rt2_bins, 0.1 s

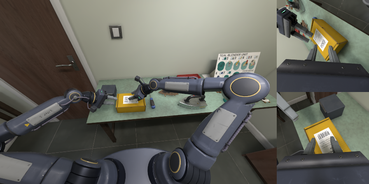R 479 3 146, 29 65 -70, 92 -40 0, 45. L 432 122 161, 28 -72 -64, -22 60 -77, 34. Base. Camera 51 -6 645, 68 -6 -73, -9 -100 0

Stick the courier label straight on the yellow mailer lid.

0 124 117 133 128 128 126 69 121 129 132 128 129 137 84 128 128 128
